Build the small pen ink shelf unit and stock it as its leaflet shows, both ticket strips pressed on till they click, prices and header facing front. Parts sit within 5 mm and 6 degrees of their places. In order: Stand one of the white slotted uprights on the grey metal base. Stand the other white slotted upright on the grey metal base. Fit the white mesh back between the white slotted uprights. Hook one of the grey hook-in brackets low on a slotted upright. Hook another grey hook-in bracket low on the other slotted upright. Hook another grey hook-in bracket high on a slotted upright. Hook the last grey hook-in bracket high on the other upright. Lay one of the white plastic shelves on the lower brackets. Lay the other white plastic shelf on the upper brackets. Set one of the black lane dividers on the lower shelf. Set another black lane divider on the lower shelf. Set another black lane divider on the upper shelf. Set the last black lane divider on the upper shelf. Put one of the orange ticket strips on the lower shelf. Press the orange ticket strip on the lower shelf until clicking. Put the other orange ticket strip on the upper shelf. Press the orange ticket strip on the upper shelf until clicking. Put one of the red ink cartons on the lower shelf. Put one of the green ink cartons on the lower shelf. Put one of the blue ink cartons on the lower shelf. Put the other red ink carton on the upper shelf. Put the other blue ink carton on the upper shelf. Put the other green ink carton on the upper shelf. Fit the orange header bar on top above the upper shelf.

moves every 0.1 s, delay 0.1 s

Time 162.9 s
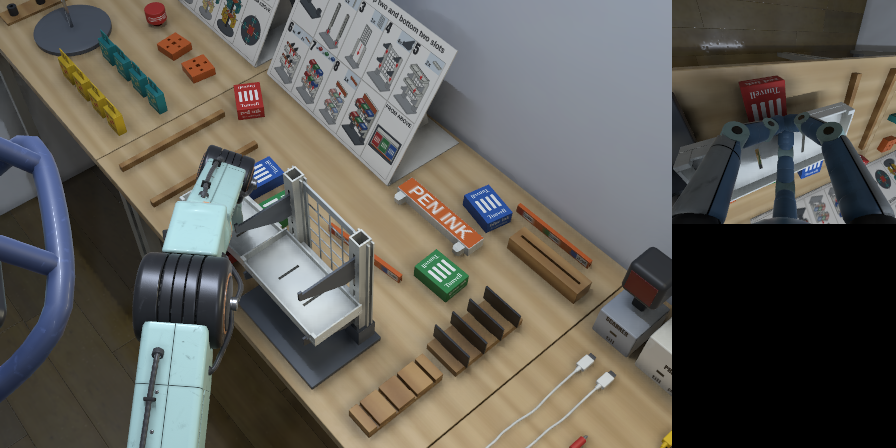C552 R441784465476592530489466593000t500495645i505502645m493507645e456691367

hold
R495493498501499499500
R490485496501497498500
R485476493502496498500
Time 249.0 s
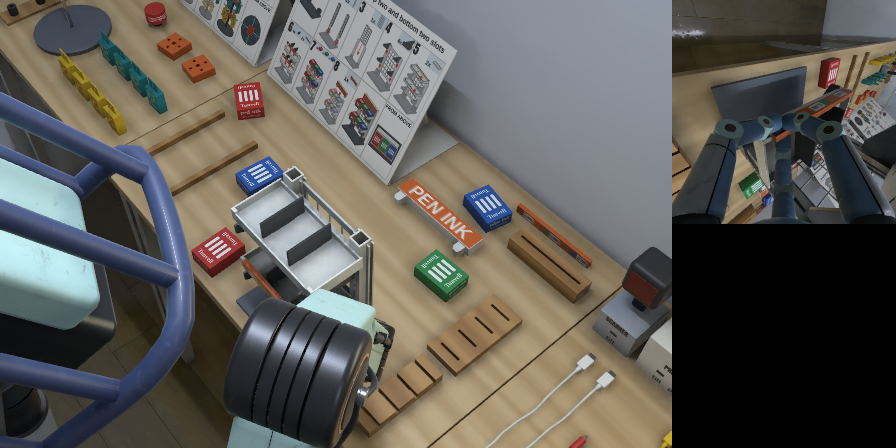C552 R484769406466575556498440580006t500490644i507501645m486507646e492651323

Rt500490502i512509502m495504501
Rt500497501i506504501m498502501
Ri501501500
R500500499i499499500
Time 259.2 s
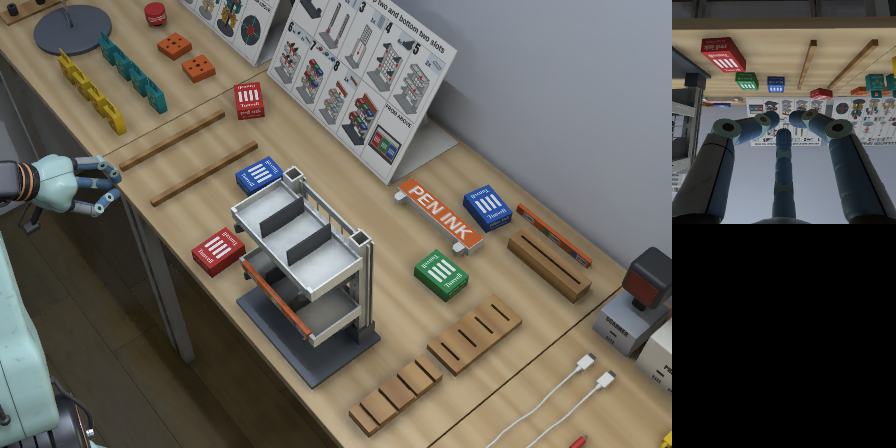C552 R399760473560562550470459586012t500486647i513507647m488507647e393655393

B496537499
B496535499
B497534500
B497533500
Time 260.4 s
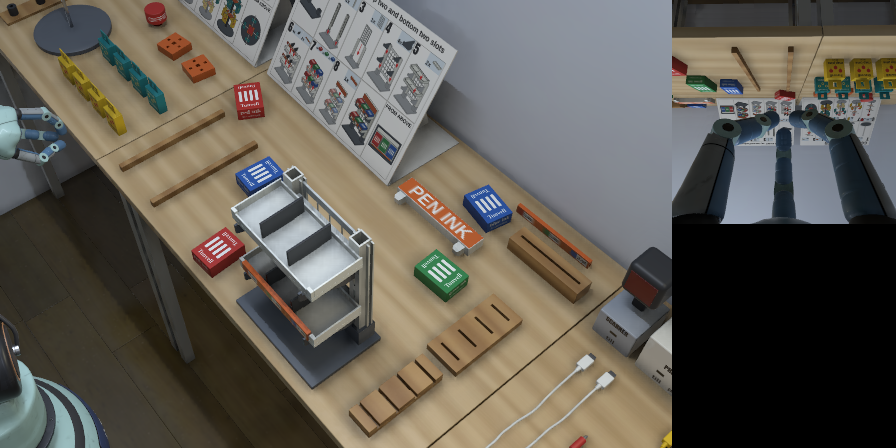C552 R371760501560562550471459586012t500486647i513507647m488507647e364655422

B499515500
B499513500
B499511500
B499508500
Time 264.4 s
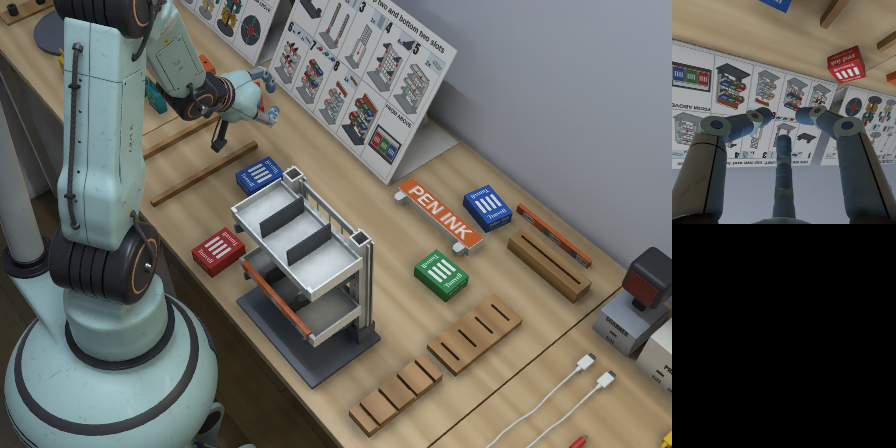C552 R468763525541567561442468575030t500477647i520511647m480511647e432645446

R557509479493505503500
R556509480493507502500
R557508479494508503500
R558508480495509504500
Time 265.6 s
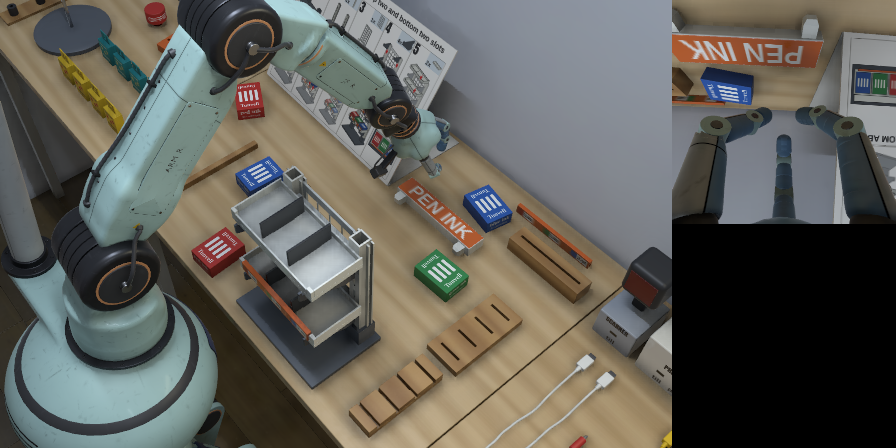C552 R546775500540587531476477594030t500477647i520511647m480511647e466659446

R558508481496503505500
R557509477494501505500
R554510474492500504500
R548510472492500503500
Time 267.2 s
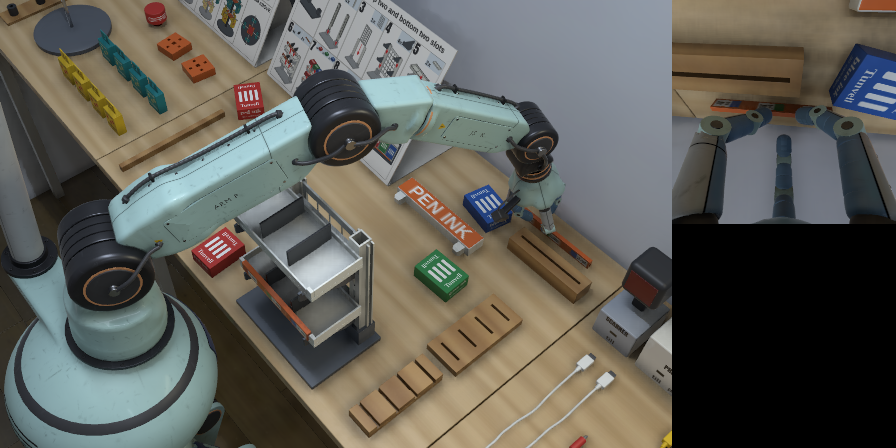C552 R592790476529595509482496598030t500477647i520511647m480511647e499696443

R508520501
R506518501500500499500
R504513501
R502506501
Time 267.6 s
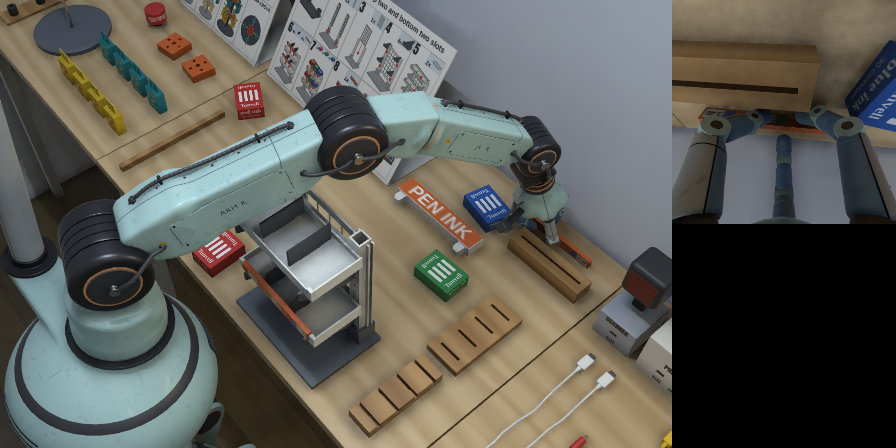C552 R595797477529595509482496598030t500477647i520511647m480511647e501704444

hold
R500501500t500505500i496497500m504497500
hold
Rt500505500i496497500m505497500
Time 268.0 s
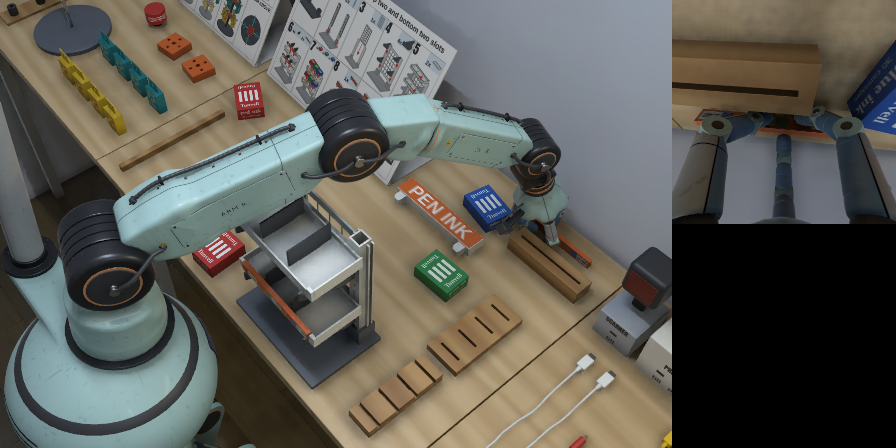C552 R595799477530595509482496598026t500479647i518510647m481510647e502705444

Rt500505500i495498500m505498500
Rt500505500i495498500m505498500
Rt500505500i495498500m505497500
Rt500505500i495497500m501499500
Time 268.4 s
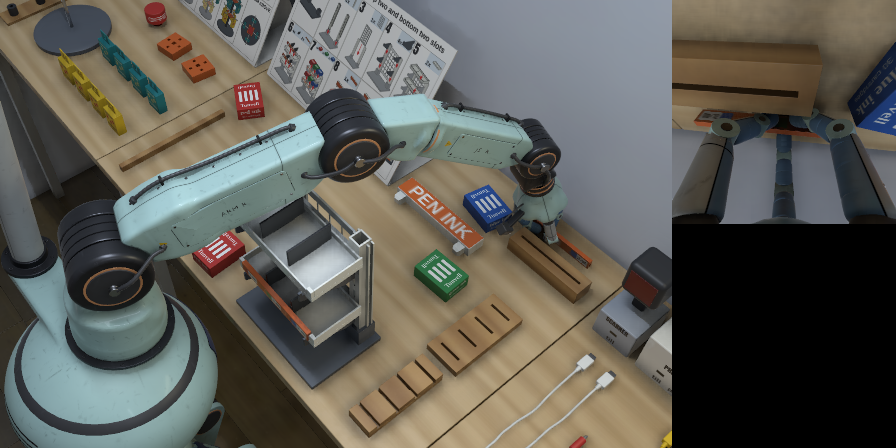C552 R595799477530595509482496598015t500485647i513508647m486508647e502705444

Rt500506499i495497499
Rt500506499i494497499
Rt500506499i494497499
Rt500505500
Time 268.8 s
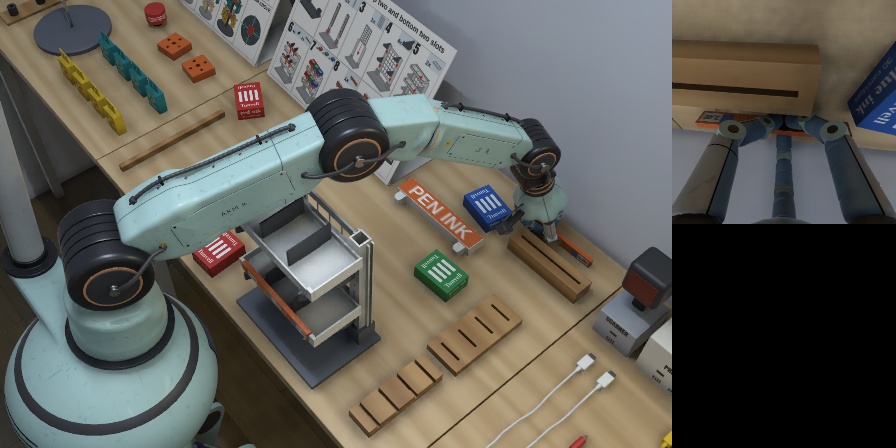C552 R595799477530595509482496598009t500490647i509505647m485509648e502705444

Rt500505500i495498500
Rt500506496i491496494m512493494
Rt500512492i484491488m520489489
Rt500516489i479488483m525485484
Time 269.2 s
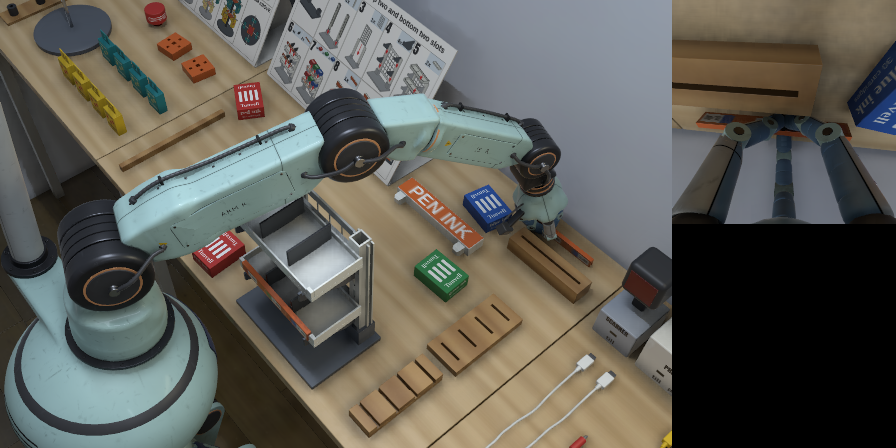C552 R595799477530595509482496598005t500493647i506504647m485508648e502705444

Rm524486484
hold
hold
R500494500
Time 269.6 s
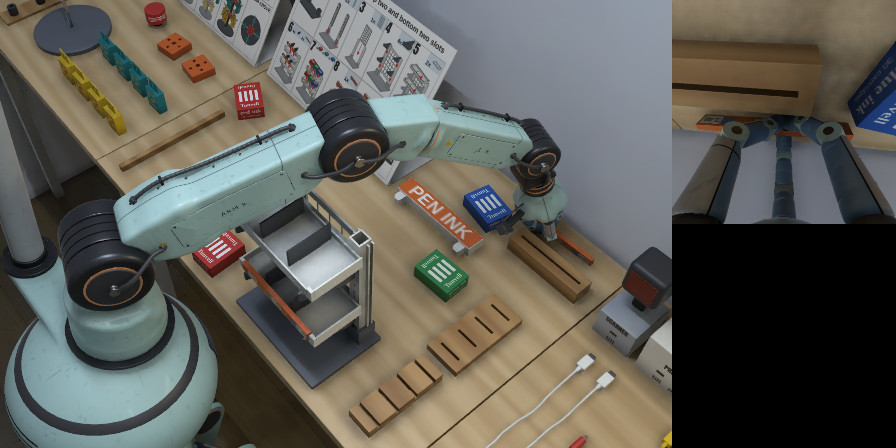C552 R595799477530595509482496598003t500493646i506502646m487508647e502705444

R500488500m523487485
R500483500
R500481500
R500483500
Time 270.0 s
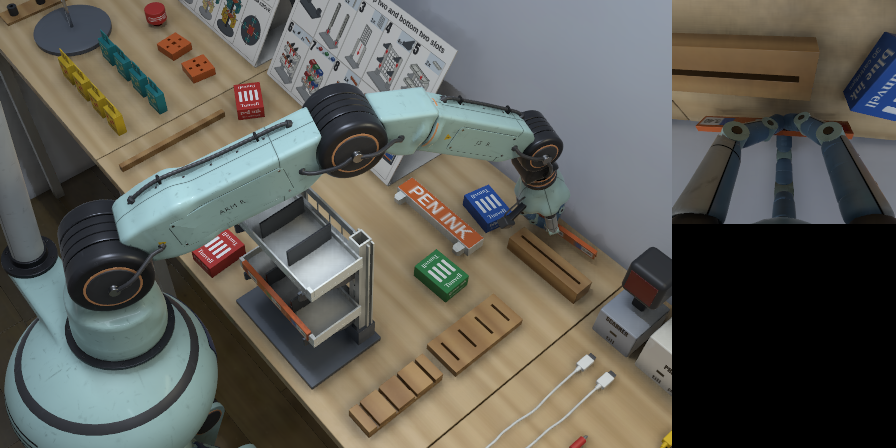C552 R595793477530595509482496598003t500493646i506502646m487508647e501702444

R500489500
R501494500
hold
R500500500
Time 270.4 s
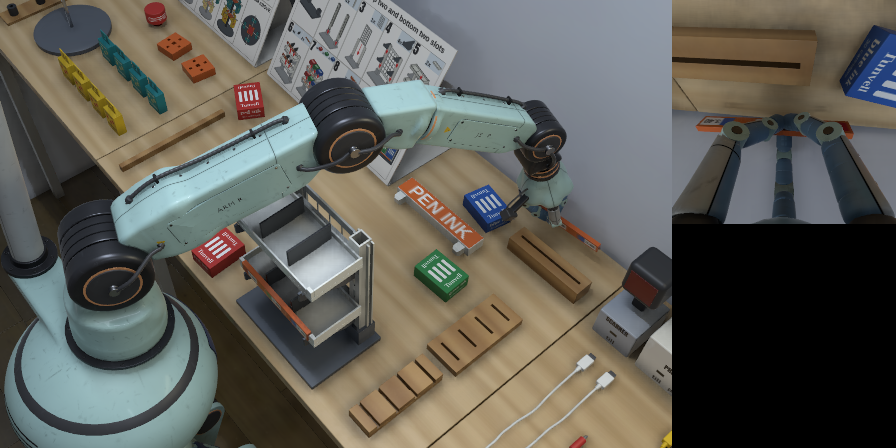C552 R595789477530595509482496598003t500493646i506502646m487508647e500700443

hold
R500499500
R499495500501500498500
R497489499
R490486493
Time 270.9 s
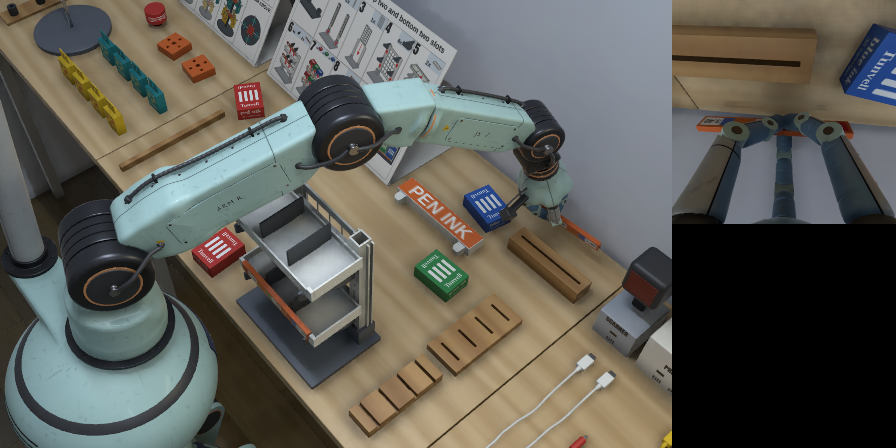C552 R595788477531594510482495598003t500493646i506502646m487508647e499698443

R484486486
R482486485500500501500
R484488487499500502500
R488491490
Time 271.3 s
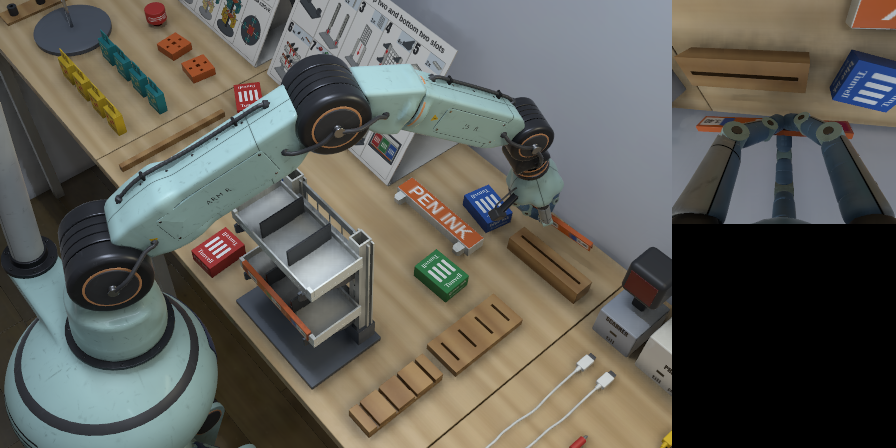C552 R589781472531595510482495598003t500493646i506502646m487508647e495687441

R492494493
R496496497
hold
hold
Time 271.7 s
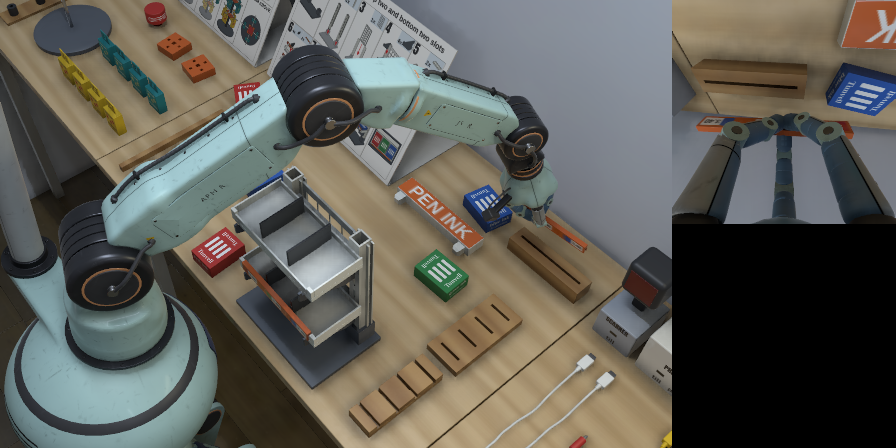C552 R586779469530595510482496598003t500493646i506502646m487508647e493682439

R500500500t500516490m522486485
hold
B499501500
B498504500
B496507500
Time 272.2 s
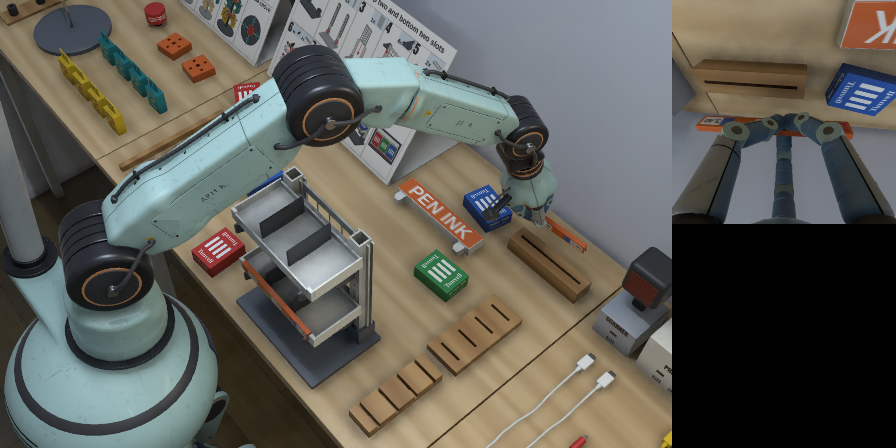C552 R586779469530595510482496598003t500493646i506502646m487508647e492682439

B495510500
B494513500
B493516500
B491518500
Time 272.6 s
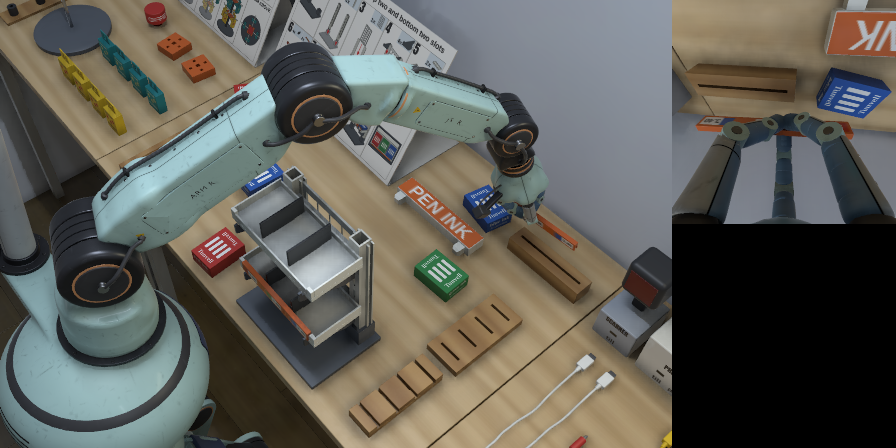C552 R582779471530595510482496598003t500493646i506502646m487508647e488682441

B490520500
B489523500
B488525500
B487527500
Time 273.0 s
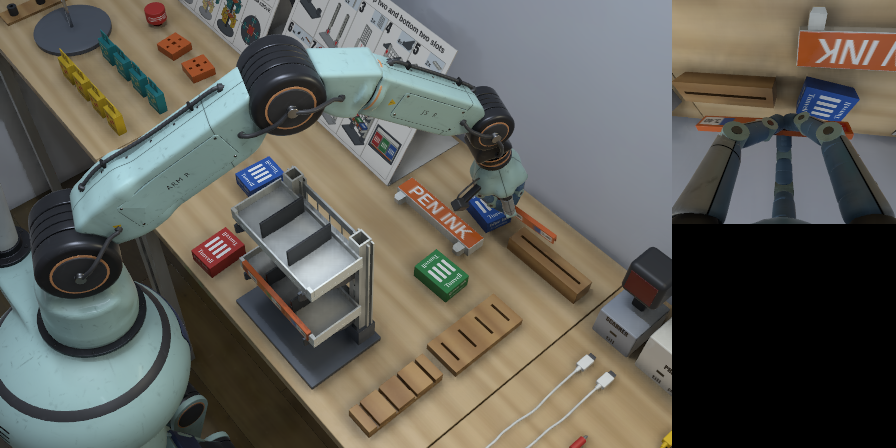C552 R572779475530595510482496598003t500493646i506502646m487508647e479682445

B486529500
B485531500
B484533499
B483535499
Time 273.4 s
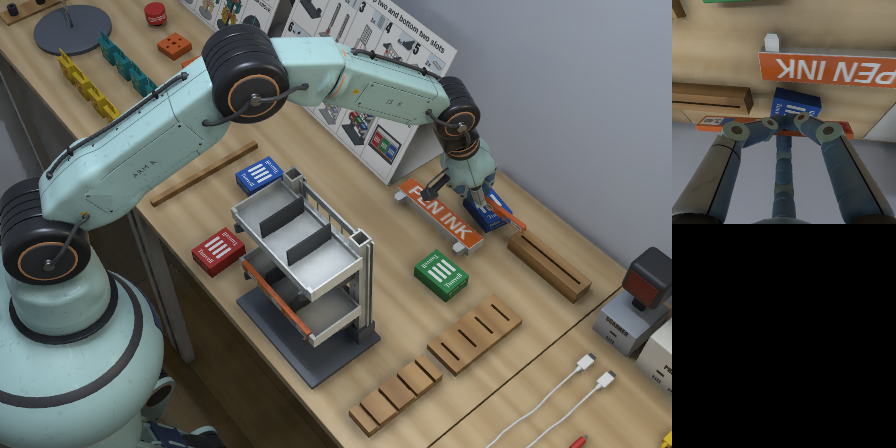C552 R560779481530595510482496598003t500493646i506502646m487508647e466682451

B483536500
B482537500
B482537500
B482538500
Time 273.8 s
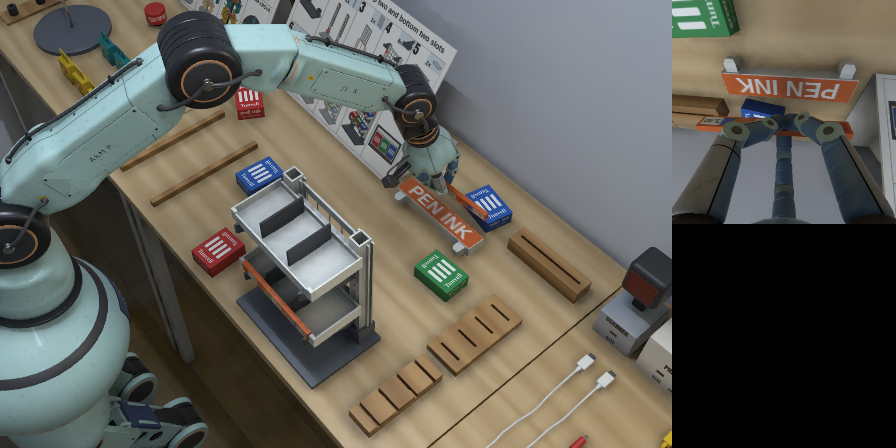C552 R544779488530595509482496598003t500493646i506502646m487508647e450682458

B481539500
B481538500
B482539500
B482539500
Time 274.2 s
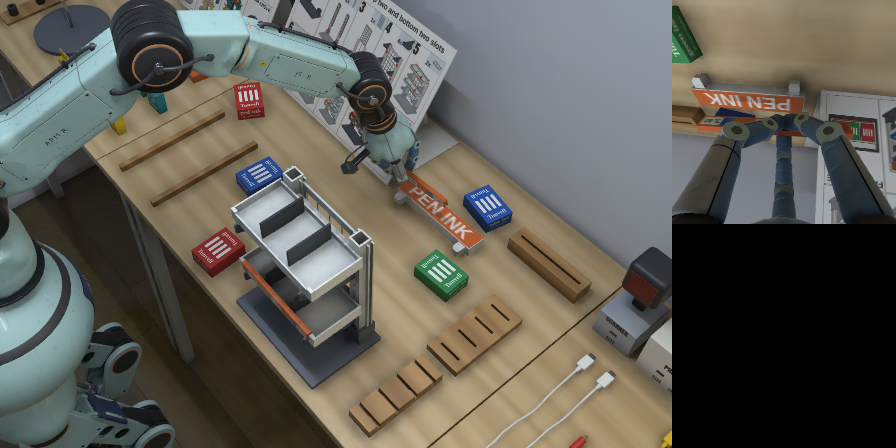C552 R526779496530595509482496598003t500493646i506502646m487508647e433682466

B481538500
B481538500
B482538500
B483537500
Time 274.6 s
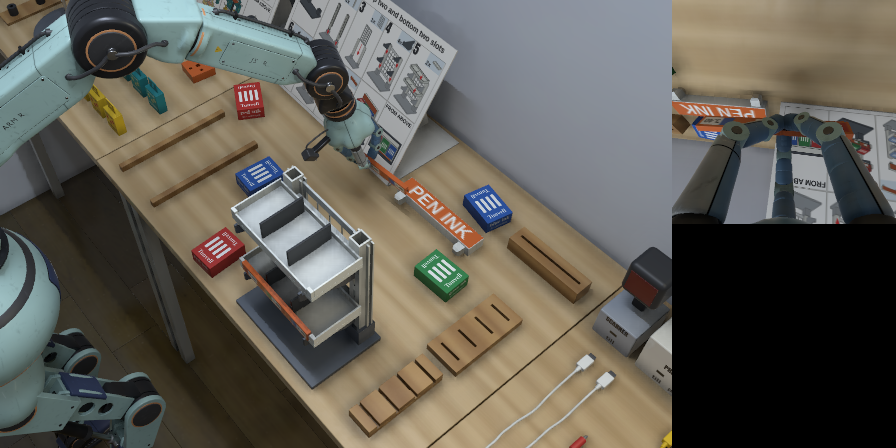C552 R509779504530595509482496598003t500493646i506502646m487508647e416682474

Rm522486486 B483535499
B484534499
B484532500
B485530500
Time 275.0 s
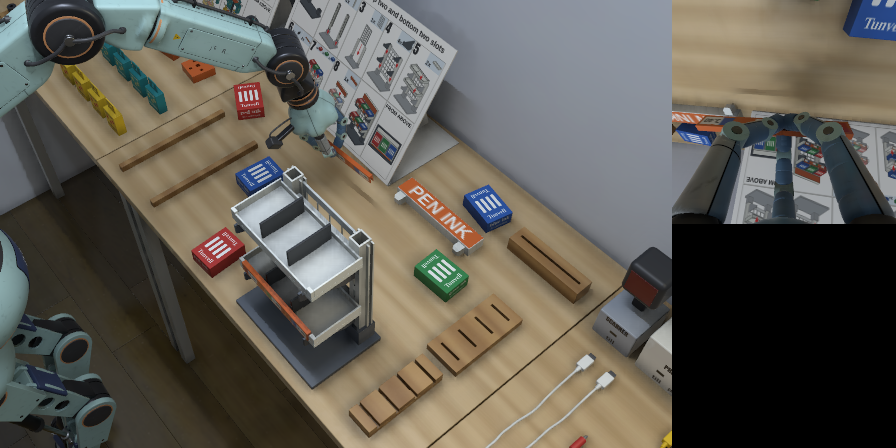C552 R494779511530595509482496598003t500493646i506502646m487508647e400682482

B486529500
B487527500
B488524500
B490521500
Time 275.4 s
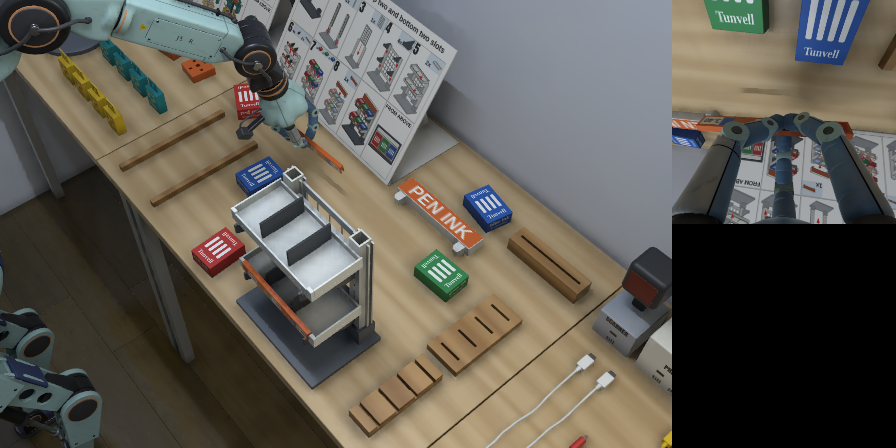C552 R481779517530595509482496598003t500493646i506502646m487508647e387682487

B491519500
B492517500
B493514500
B495512500
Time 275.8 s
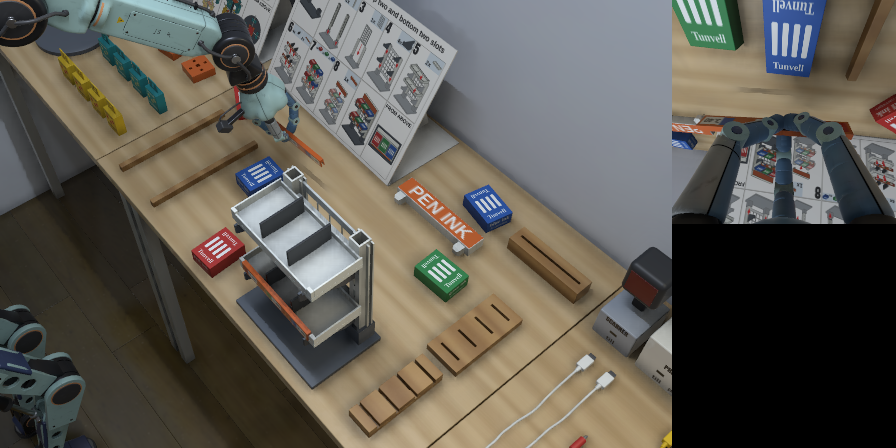C552 R472779521530595509482496598003t500493646i506502646m487508647e379682492

B496509500
B497506500
hold
hold
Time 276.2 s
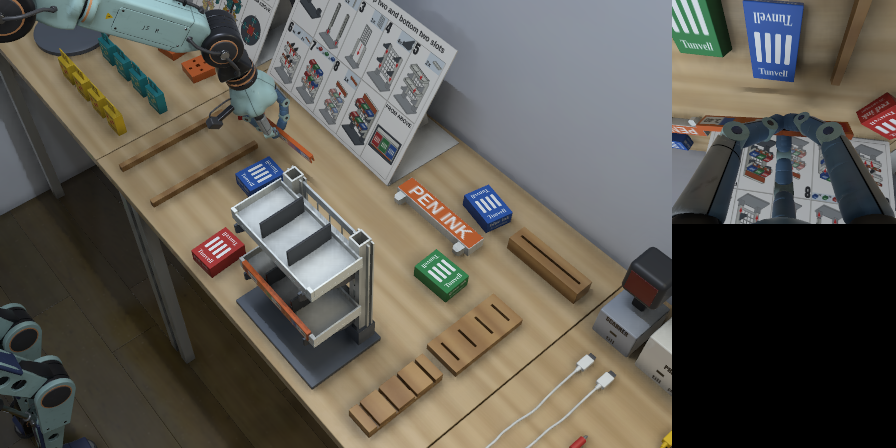C552 R468779523530595509482496598003t500493646i506502646m487508647e374682494

hold
hold
hold
hold
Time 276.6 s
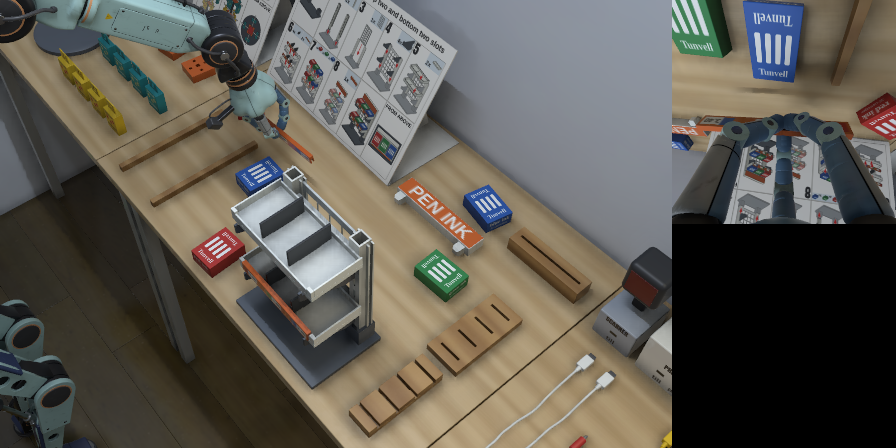C552 R468779523530595509482496598003t500493646i506502646m487508647e374682493

hold
R500493495500499500500
R499485489499498500500
R497475481498497500500
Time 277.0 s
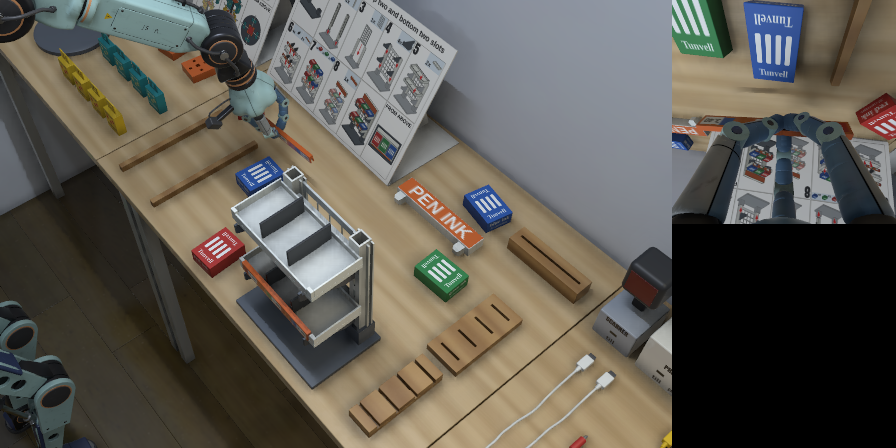C552 R468778522530595509482496598003t500493646i506502646m487508647e374681493

R496467475498497501500
R497458469497496500500
R497454465497495500500
R498451462498496499500
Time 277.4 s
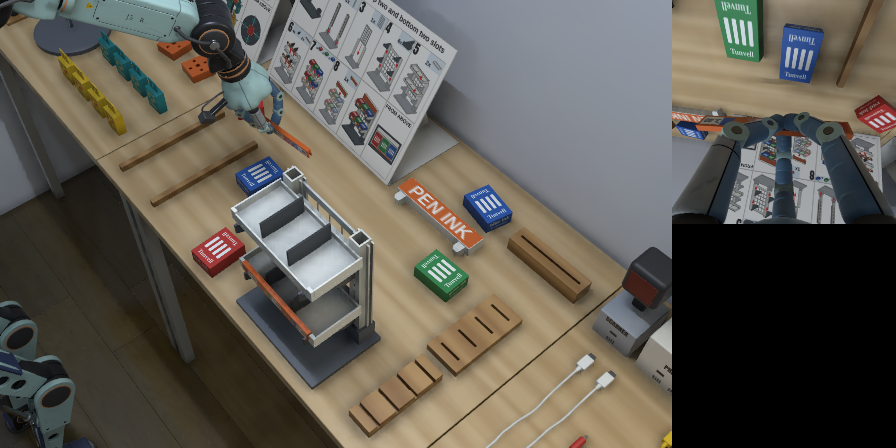C552 R467764512530595508477499597003t500493646i506502646m487508647e369672487

R500453461498497498500
R504454459498497498500
R506456458498497498500
R507459454498499498500
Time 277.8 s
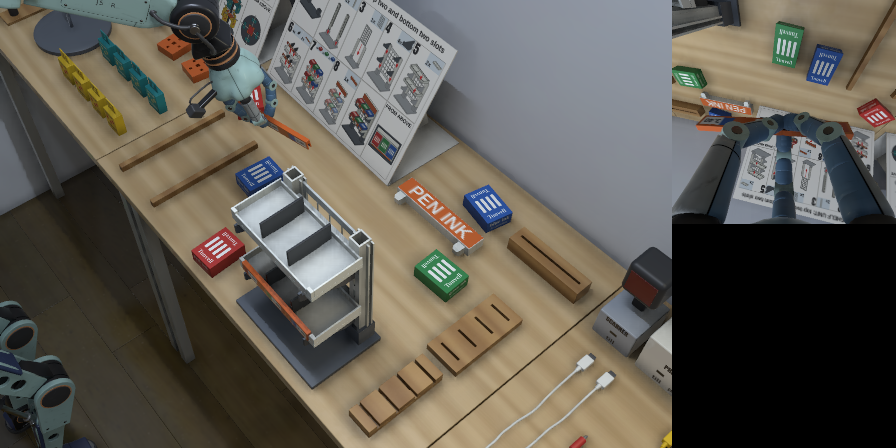C552 R467743494532595507471503596003t500493646i506502646m487508647e363663479

R507463451
R505470448499501500500
R502476445499502501500
R500483442499504502500m521486487
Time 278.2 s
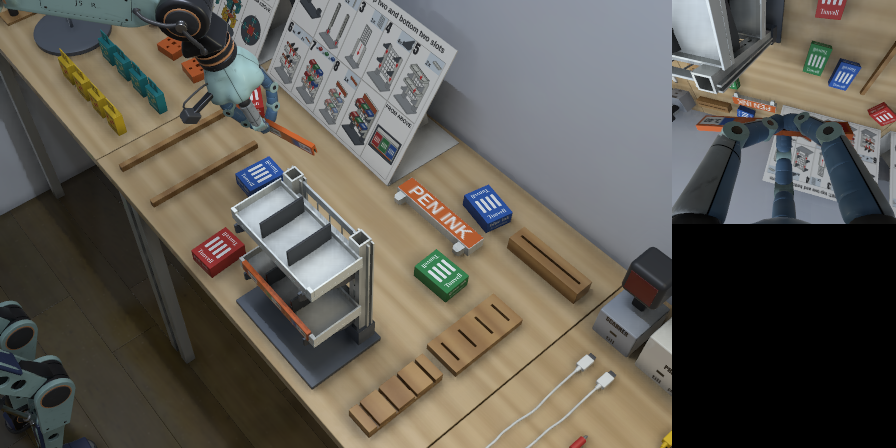C552 R469726472534594505471505595003t500493646i506502646m487508647e362661470

R498488440499505503500
R497494439499506504500
R496499439500507504500m521486486
R497505445500507503500
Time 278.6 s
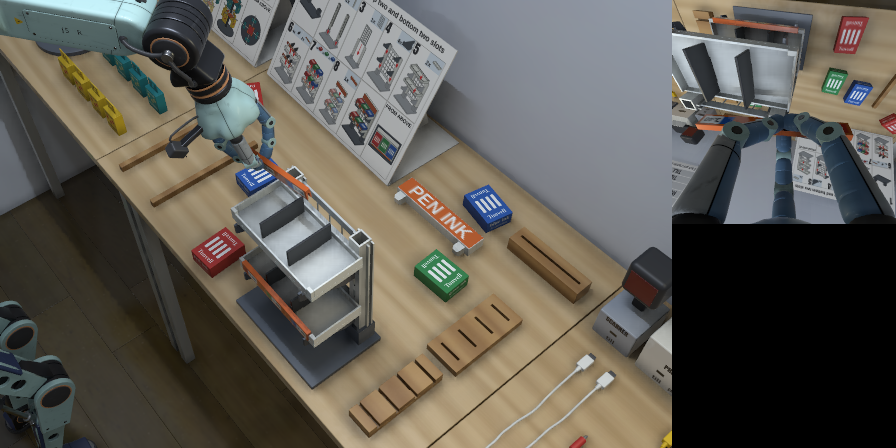C552 R469721446530595502477505597003t500493646i506502646m486507647e365664460

R498511452499507502500
R500517464499506502500
R503521476499504502500
R505520489
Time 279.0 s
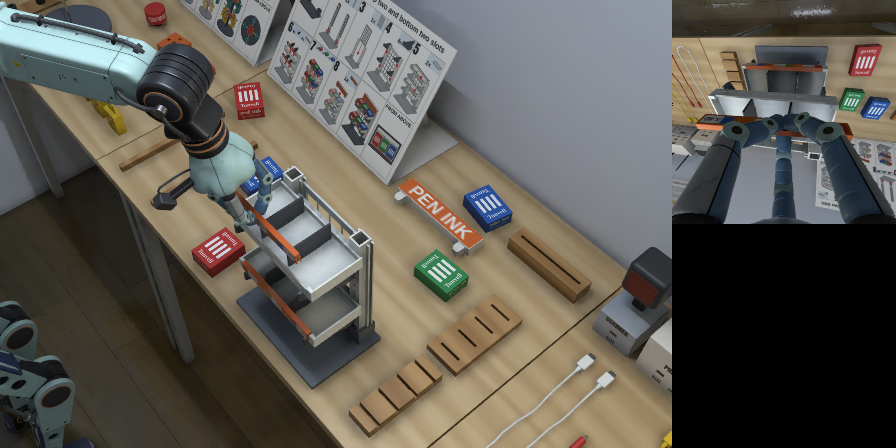C552 R468724426526596500486504599003t500493646i506502646m486507647e369670450

R504515499500501500500
R502507502
R501502501
hold
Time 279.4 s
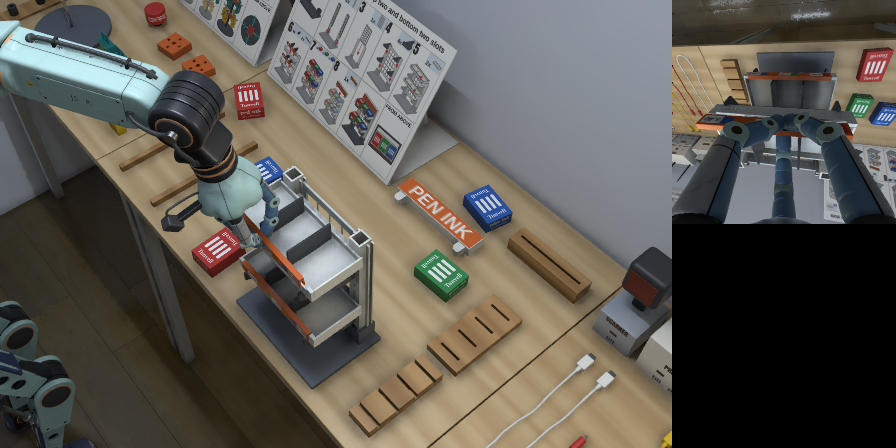C552 R470731422525597499489504599003t500493646i506502646m486507647e371674449

hold
R500501500501499497500
R499503500502499495500
R498504499502499495500
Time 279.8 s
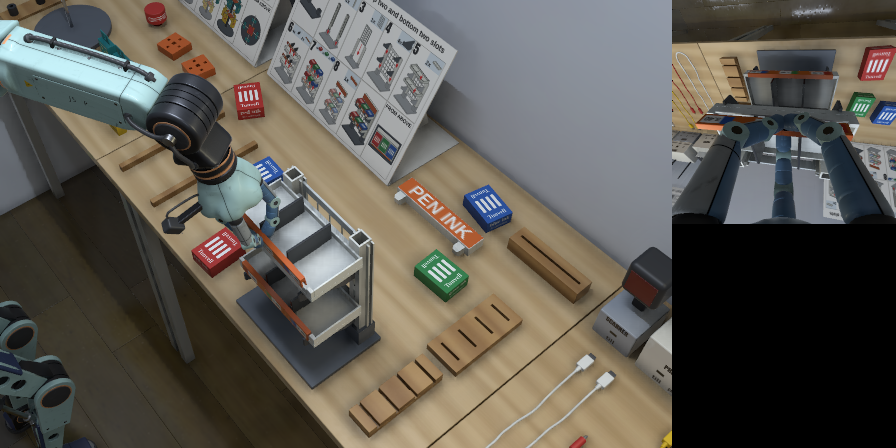C552 R470732422527596499488504599003t500493646i506502646m486507647e370673449

R499505499502499496500
R500504499501499497500
R500502500
R501501500
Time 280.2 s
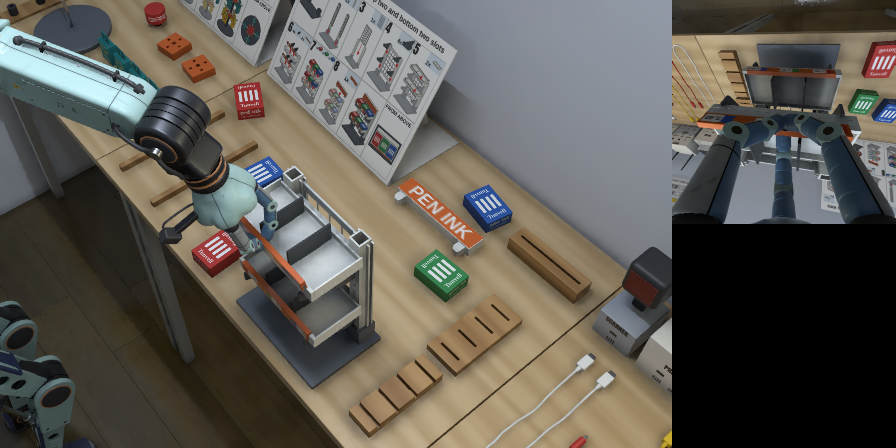C552 R470734422533594502487502599003t500493646i506502646m486507647e368669449

R501501501
R501500501499500501500m524487485
R502500502499500502500
R502500501498500503500
